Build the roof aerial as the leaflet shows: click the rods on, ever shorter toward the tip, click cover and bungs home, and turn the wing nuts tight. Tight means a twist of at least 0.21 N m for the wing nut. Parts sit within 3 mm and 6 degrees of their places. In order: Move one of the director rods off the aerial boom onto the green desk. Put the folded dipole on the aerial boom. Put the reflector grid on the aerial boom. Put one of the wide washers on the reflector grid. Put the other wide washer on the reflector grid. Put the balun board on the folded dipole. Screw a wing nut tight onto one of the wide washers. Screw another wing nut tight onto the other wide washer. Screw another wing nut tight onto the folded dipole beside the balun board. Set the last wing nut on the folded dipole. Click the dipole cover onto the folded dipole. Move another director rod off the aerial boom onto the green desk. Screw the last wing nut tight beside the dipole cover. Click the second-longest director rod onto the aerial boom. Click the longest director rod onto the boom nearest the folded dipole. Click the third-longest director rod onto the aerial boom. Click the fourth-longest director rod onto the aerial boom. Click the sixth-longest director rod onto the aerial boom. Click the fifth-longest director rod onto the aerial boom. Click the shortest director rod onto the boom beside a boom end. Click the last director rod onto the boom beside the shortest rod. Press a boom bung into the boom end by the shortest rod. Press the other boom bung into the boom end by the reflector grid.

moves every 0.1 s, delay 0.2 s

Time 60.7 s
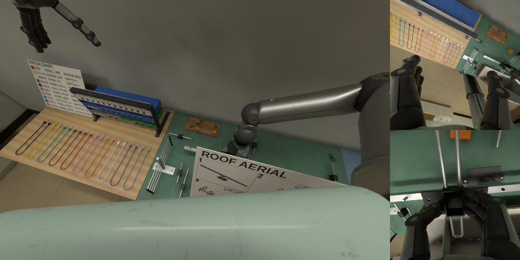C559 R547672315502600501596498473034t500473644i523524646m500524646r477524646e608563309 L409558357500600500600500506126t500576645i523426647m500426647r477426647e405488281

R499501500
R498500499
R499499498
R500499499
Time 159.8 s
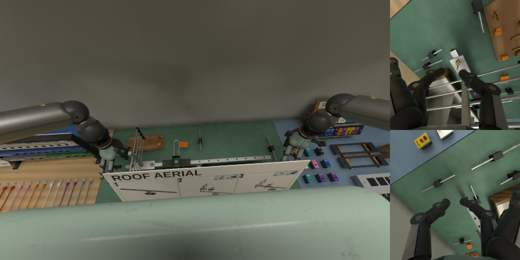C559 R612666323500600500469500405018t500481645i523602629m500517647r477601631e640553268 L415664308510599488542507590030t500520643i523398629m500472647r477398629e362558271

L485480536501462500500
L492481540502461500500e504494510
L500479541502461501500
L505475539502461501500
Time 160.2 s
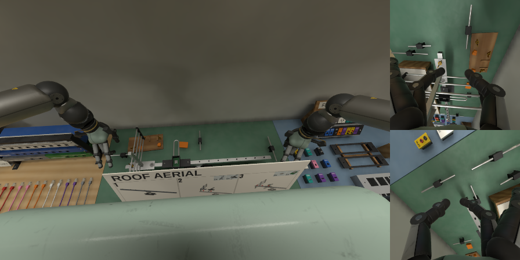C559 R612666323500600500469500405018t500481645i523602629m500517647r477601631e640553268 L406654324515599495493506600039t500529645i523398629m500472647r477398629e361555268

L510472533501462501500
L512469529501462501500
L513469525501465501500e512486519
L512474521501469501500e514479520
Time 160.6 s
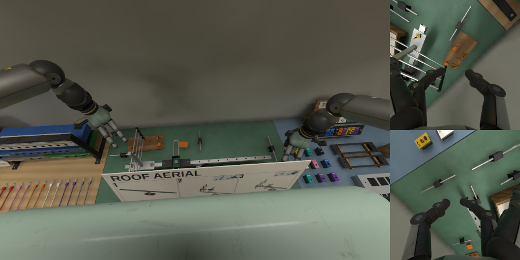C559 R612665323500600500469500405018t500481645i523602629m500517647r477601631e640553268 L407643340513599505440504580039t500529645i523398629m500472647r477398629e364552274

L511487519501474501500e514481520
L510503517501477501500e515493520
L508520514500476501500e515507520
L506534512500475501500
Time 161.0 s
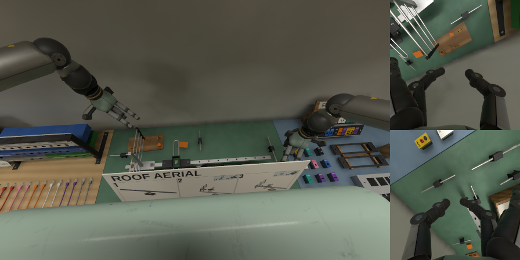C559 R612666323500600500469500405018t500481645i523602629m500517647r477601631e640553268 L413634351508599512410502543039t500529645i523398629m500472647r477398629e369546282

L504548508501480501500
L503558506501488501500
L502563503500494500500
L501563501501498500500
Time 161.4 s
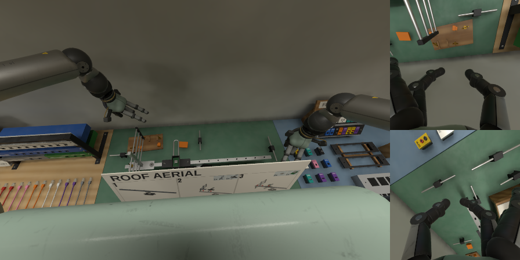C559 R612665323500600500469500405018t500481645i523602629m500517647r477601631e640553267 L416647357502599513401501511039t500529645i523398629m500472647r477398629e375551290

L499562500
L499559500501501500500
L499552499
L499542499
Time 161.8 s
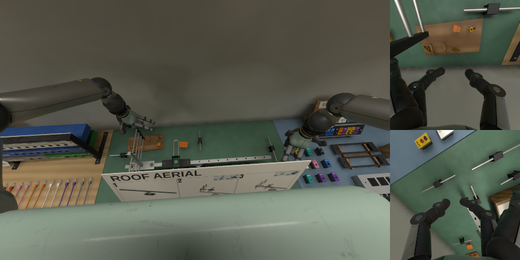C559 R612665323500600500469500405018t500481645i523602629m500517647r477601631e640553267 L417675358501599513400500505039t500529645i523398629m500472647r477398629e381565294

L499531499
L500519499
L499509499
L499502499
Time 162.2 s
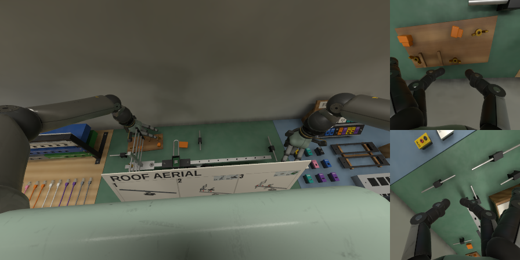C559 R612665323500600500469500405018t500481645i523602629m500517647r477601631e640553267 L417694359501599513400500505039t500529645i523398629m500472647r477398629e388576296

hold
hold
L500504499
L500508500500499500500
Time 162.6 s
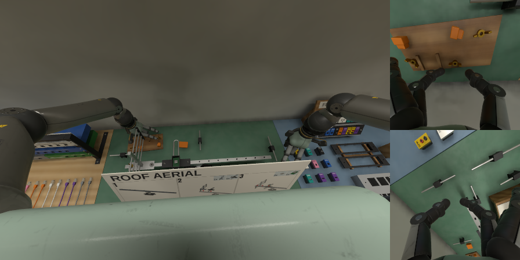C559 R612665323500600500469500405018t500481645i523602629m500517647r477601631e640553267 L417696359501599514400500505039t500529645i523398629m500472647r477398629e388578296

L500512500500498500500
L500514501501498500500t500499500m500502500
L501514501t500495500m500505500
L500510501
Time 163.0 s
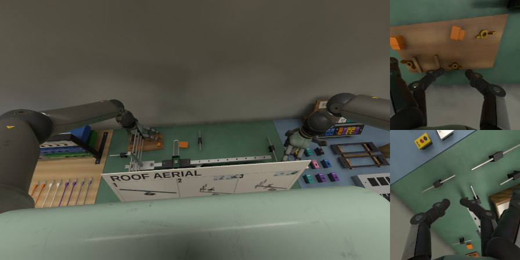C559 R612665323500600500469500405018t500481645i523602629m500517647r477601631e640553267 L417701359501599514400500503039t500529645i523398629m500472647r477398629e390580297

L499506499m500505500
Lt500496500m500505500
Lt500496500m500505500
L499499499500499500500t500499500m500503499
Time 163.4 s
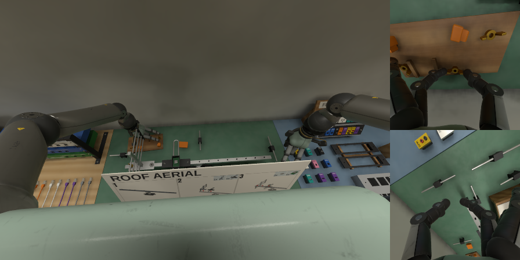C559 R612665323500600500469500405018t500481645i523602629m500517647r477601631e640553267 L417705360501599514400500503031t500525645i523398629m500477647r477398629e393584297

Lt500495499i500503502m500509497r500502502
Lt500491497i500506505m500515494r500506505
L500499499t500489496i500506505m500516494
L500493499t500488496i500506505m500516494r500506505e501494502
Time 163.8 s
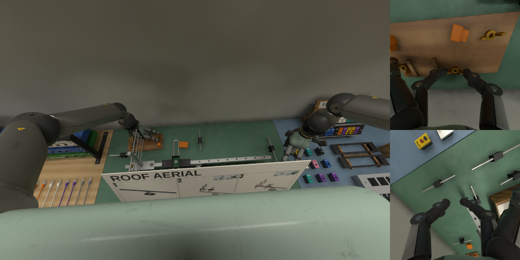C559 R612665323500600500469500405018t500481645i523602629m500517647r477601631e640553267 L417705360500599514400500502028t500524645i523399630m500479647r477398630e393584297

L500485499i500506505m500516495r500506505
L499474499t500489497i500507505r500507505
L499465498i500507504r500507505
L499452499i500507504r500507504
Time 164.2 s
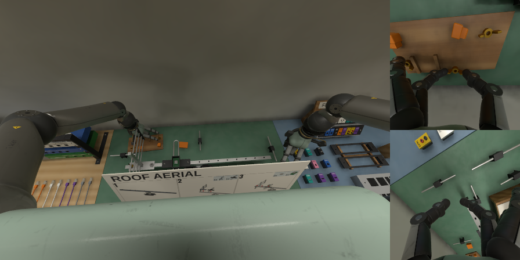C559 R612666323500600500469500405018t500481645i523602629m500517647r477601631e640553268 L417701360500599514400500502027t500524645i523406636m500479646r477405636e392582297

L502445499i500507504r500507504
L505441499t500490497i500507504e487468499
L509440499499499500500i500507504r500506503e491469500
L515445498499494500500i500507503r500505503e498475504
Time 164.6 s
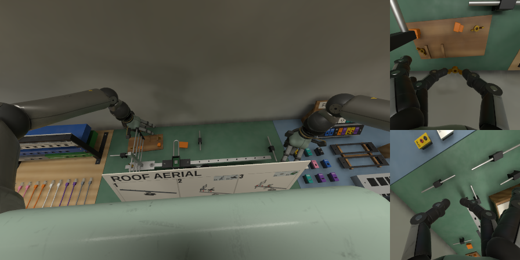C559 R612666323500600500469500405018t500481645i523602629m500517647r477601631e640553268 L418680360500599515400500502027t500523645i523415641m500479646r477414641e384571295

L522450498499488500500e504480507
L530463498500482500500r500504502e513489513
L536477498500477500500r500501500e521496518
L542486492499473500500e528494523
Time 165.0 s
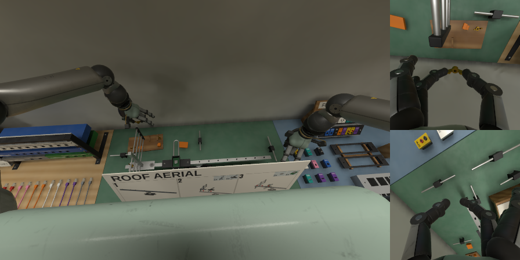C559 R612666323500600500469500405018t500481645i523602629m500517647r477601631e640554268 L425658360499599515400500490027t500523645i523422645m500479646r477419644e381560295

L546489485500470500500r500501500e531486524
L541491472500467500500e526480519
Re499500503 L532493459500466500500e521478514
Re499500504 L518496447500464500500e513475508
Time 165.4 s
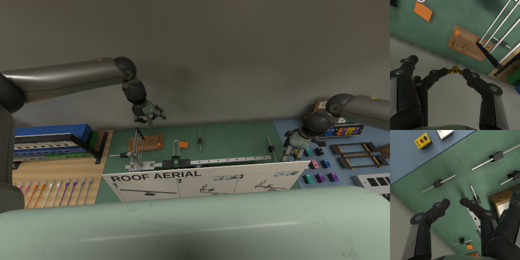C559 R612666323500600500469500405018t500481645i523602629m500517647r477601631e640553267 L443652355493599513413500451027t500523645i523423645m500479646r477421645e391556303

L506498441500464499500e507473503
L497499442500465499500e498484498
L491500445499468500500e492500495
L490506451499476500500e489510494
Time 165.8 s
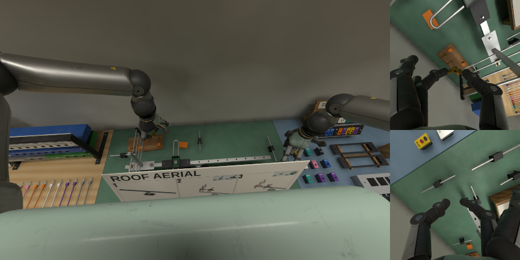C559 R611666323500600500469500405018t500481645i523602629m500517647r477601631e639553268 L450650332488599508449501414027t500523645i523423645m500479646r477422645e397545307

L491514457499483499500e489513494
L492525466499491500500
L494534475
L497537486
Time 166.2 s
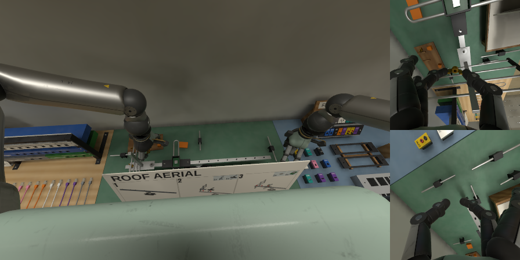C559 R612666323500600500469500405018t500481645i523602629m500517647r477601631e639553268 L446655312487599503479500402027t500523645i523423645m500479646r477422645e393547305

L498537494
L498529498
L499519499
L500508499
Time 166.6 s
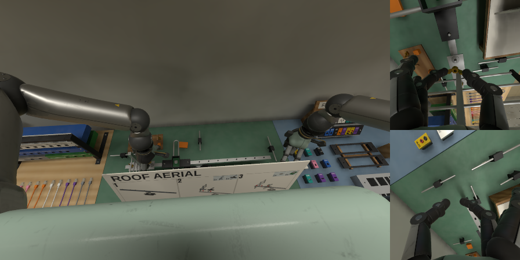C559 R612666323500600500469500405018t500481645i523602629m500517647r477601631e639553268 L445671307486599502480499402027t500523645i523423645m500479646r477422645e393559305

hold
L499499499
hold
L499500499
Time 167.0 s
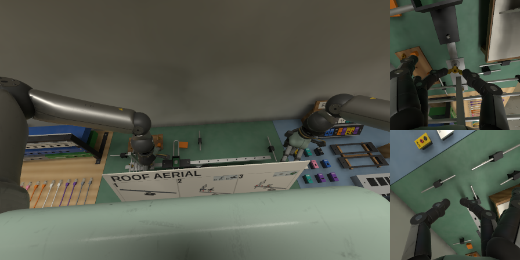C559 R612666323500600500469500405018t500481645i523602629m500517647r477601631e639553268 L445674307486599502480499402027t500523645i523423645m500479646r477422645e394562305

L499502499501499499500
L498504499
L498504498
L499503498
L499502499
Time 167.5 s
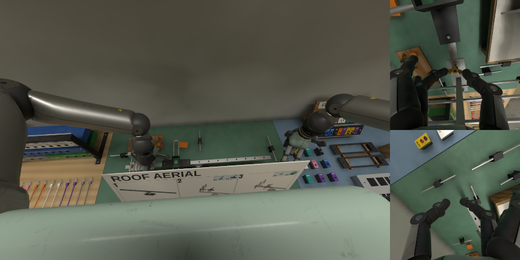C559 R612666323500600500469500405018t500481645i523602629m500517647r477601631e639553268 L445675307487599503481500402027t500523645i523423645m500479646r477422645e393563304

L499502499
L499503499
L499503499
L499503499
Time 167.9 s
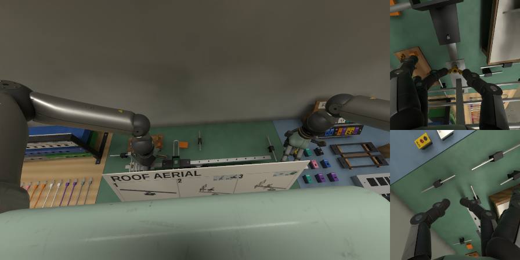C559 R612666323500600500469500405018t500481645i523602629m500517647r477601631e639553268 L445676307487599503481500402027t500523645i523423645m500479646r477422645e393564304

L499503499
hold
L500500499
hold
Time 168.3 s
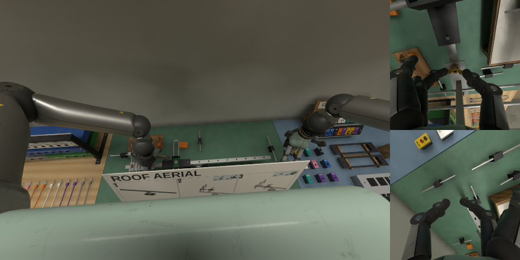C559 R612666323500600500469500405018t500481645i523602629m500517647r477601631e639553268 L445678307487599503481500402027t500523645i523423645m500479646r477422645e393565304

L499500499
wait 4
L500500499500508500500t500494498m500509497
L500501499500516500500t500499500m500501500
L499500499500518500500t500501500m500499500
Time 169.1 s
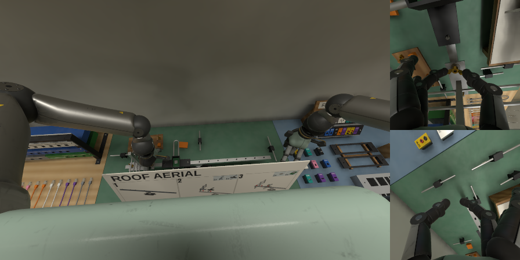C559 R612666323500600500469500405018t500481645i523602629m500517647r477601631e639553268 L445678307487599503481500402027t500523645i523423645m500479646r477422645e393565304

L499500499500516500500
L499500499500512500500t500501500m500499500
L500499499501508499500t500501500
L505498498504505498500t500505500i500498499m500495500r500498499
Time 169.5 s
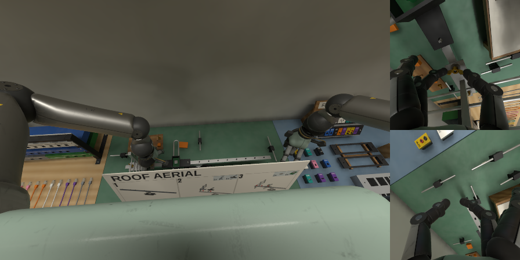C559 R612666323500600500469500405018t500481645i523602629m500517647r477601631e639553268 L445678307488599506458500409030t500525645i523423645m500477647r477422645e393565304

L510498498506502497500t500505500i500487493r500488493
L512499503505501497500t500505500i500483491r500483491
L510499509t500503500r500484490
L499500506t500501500i500487491r500487491e501497501
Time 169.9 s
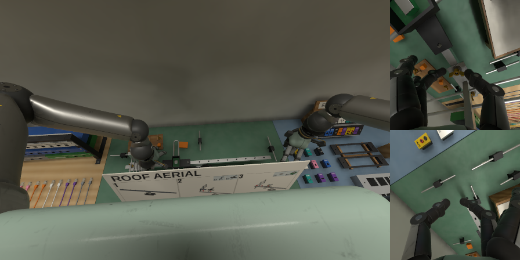C559 R612666323500600500469500405018t500481645i523602629m500517647r477601631e640553268 L448678307491599511451505413037t500529645i523420644m500474647r477419644e392565303

L488501500i500491493r500495496e491494496
L483500502t500499500i500492494r500496497e488496492
L483499507r500496496e488496492
L488498513r500496496e495494497
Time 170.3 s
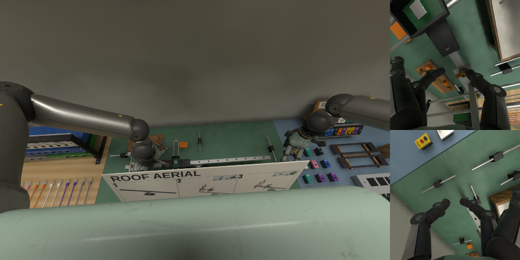C559 R611666323500600500469500405018t500481645i523602629m500517647r477601631e639553268 L448678309492599513451508413040t500530645i523402633m500472647r477403634e391564303

L496498517e502495502
L505498517e509498506
L511497514e513500508
L515498507t500497499
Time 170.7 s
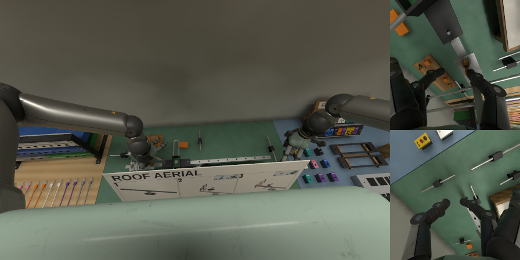C559 R612666323500600500469500405018t500481645i523602629m500517647r477601631e640553269 L444677315492599513451508413042t500532645i523398629m500472647r477402633e390562302

L518498500t500496499
L516499492
L512501486t500497500
L505502481t500498500
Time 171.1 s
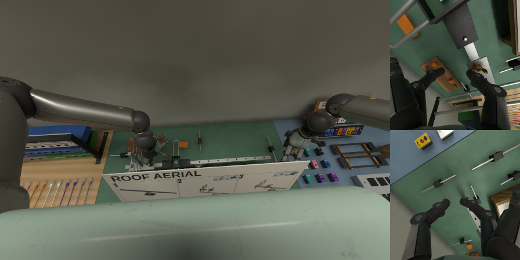C559 R612666323500600500469500405018t500481645i523602629m500517647r477601631e640553268 L450677318492599513450508414041t500531645i523398629m500472647r477401633e395562305

L499502479
L491503481t500502500
L485503486t500503501
L482501494t500505501
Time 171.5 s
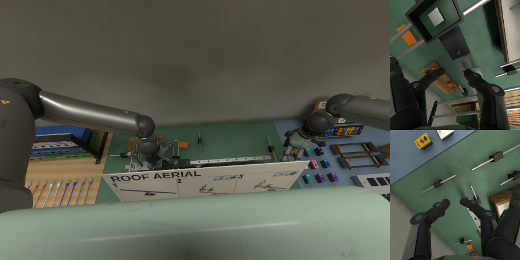C559 R612666323500600500469500405018t500481645i523602629m500517647r477601631e639553268 L453677312492599514450508414036t500526644i523398629m500472647r477401633e396565306

L481500501t500506501
L483499508
L488499514t500504501e495492498
L495498518
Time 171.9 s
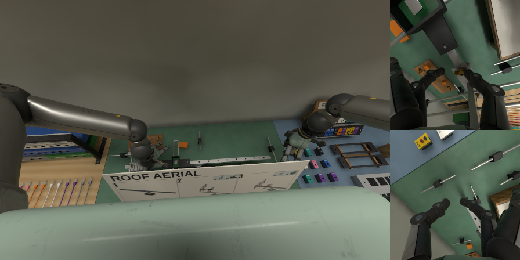C559 R611666323500600500469500405018t500481645i523602629m500517647r477601631e639553268 L447678310492599513451508413038t500528645i523398629m500472647r477401633e390565302

L503497518
L510497514t500498500
L515498509t500497499
L517498501t500495499
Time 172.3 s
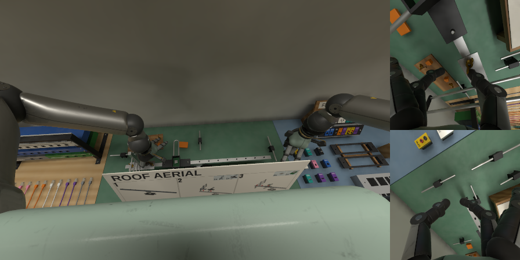C559 R612666323500600500469500405018t500481645i523602629m500517647r477601631e640553268 L445677316492599513451508413044t500534646i523398629m500472647r477401633e390562302

L517499494
L514500487t500495499
L508502482t500497499
L500503480
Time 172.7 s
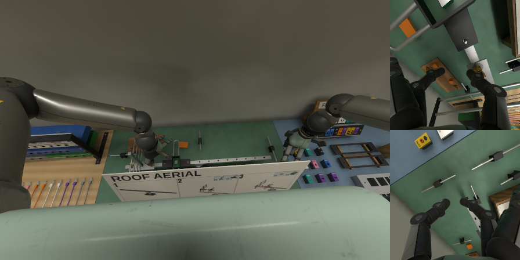C559 R612666323500600500469500405018t500481645i523602629m500517647r477601631e640553268 L451677318492599514450508414041t500531645i523398629m500472647r477401633e396563305

L492503480
L485502486t500502501e491498494
L482501492t500504501e487496492
L481500500
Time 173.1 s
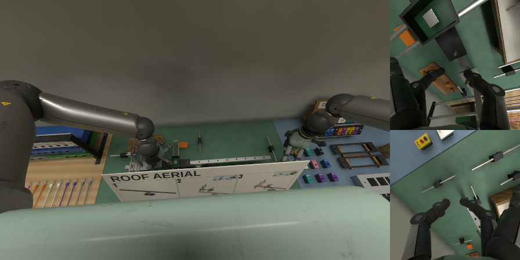C559 R611666323500600500469500405018t500481645i523602629m500517647r477601631e639553268 L452678311492599513450508413036t500526644i523398629m500472647r477401633e395565305

L483500507t500505502
L487499514
L493498517t500503501
L502497517
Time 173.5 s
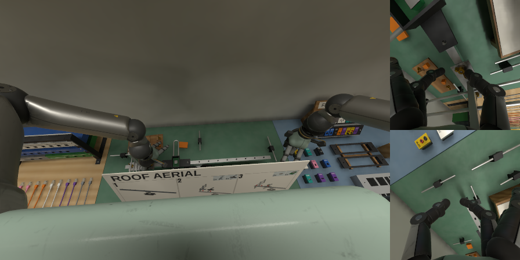C559 R611666323500600500469500405018t500481645i523602629m500517647r477601631e639553268 L445678311492599513451508413039t500529645i523398629m500472647r477401633e390564302

L509497515
L514497510t500497499
L517498503t500496499
L517499495t500495499e517501510
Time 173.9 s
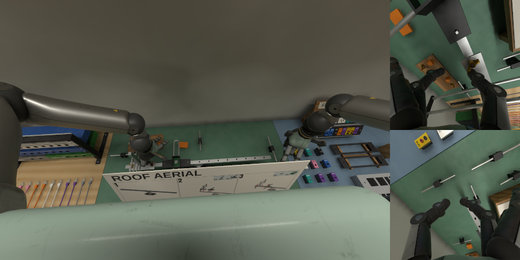C559 R612666323500600500469500405018t500481645i523602629m500517647r477601631e640553268 L446678317492599513451508413045t500535646i523398629m500472647r477401633e391563303

L515500488t500495499
L509501482t500496499
L502502480
L493503481
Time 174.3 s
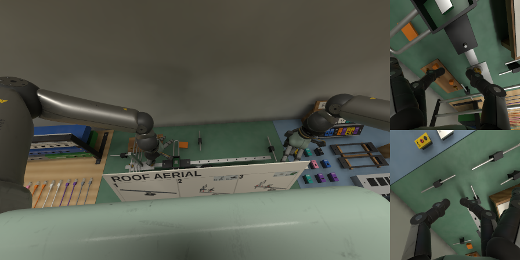C559 R612666323500600500469500405018t500481645i523602629m500517647r477601631e640553268 L452677316492599514450508414040t500530645i523398629m500472647r477401633e397563306

L487503485t500502501
L483502491t500504501
L480501498
L482500506t500505501
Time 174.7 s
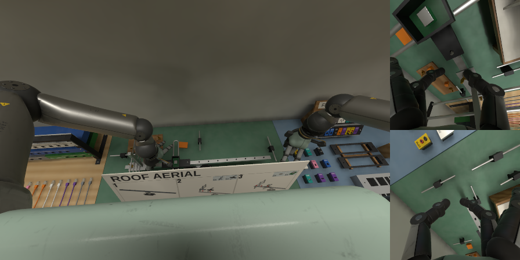C559 R611666323500600500469500405018t500481645i523602629m500517647r477601631e639553268 L451678310492599513450508413036t500526644i523398629m500472647r477401633e394565305

L486499512t500505501
L493498516
L500497518e506494505
L508497516t500499500
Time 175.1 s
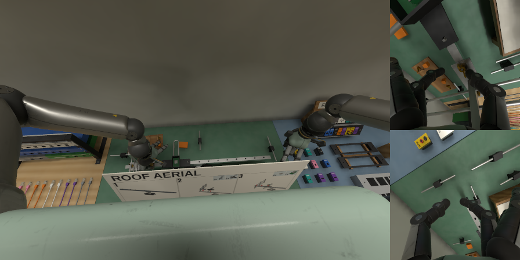C559 R612666323500600500469500405018t500481645i523602629m500517647r477601631e639553268 L445679312492599513451508413041t500531645i523398629m500472647r477401633e389564301

L513497511t500497500
L517498504t500496500
L517499497t500495499
L515500489t500495499
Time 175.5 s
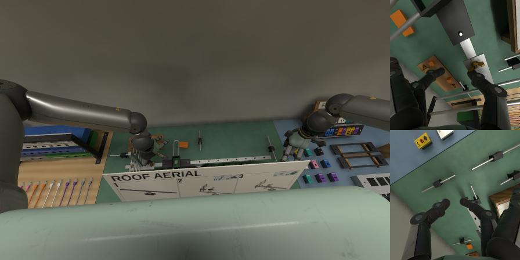C559 R612666323500600500469500405018t500481645i523602629m500517647r477601631e640553268 L447678318492599513450508413045t500535646i523398629m500472647r477401633e392563304

L511501483t500496499
L504502479
L495502479
L487502484
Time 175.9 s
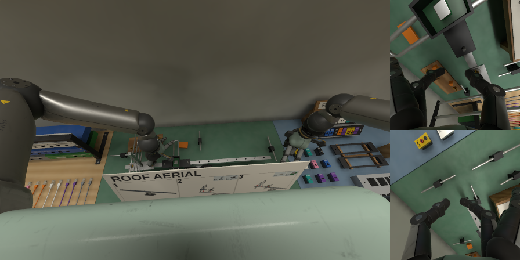C559 R612666323500600500469500405018t500481645i523602629m500517647r477601631e639553268 L453678315492599513450508414038t500528645i523398629m500472647r477401633e397564306

L484502490t500503501e488498493
L488501495t500504501
L494500498t500505501
Lt500505501
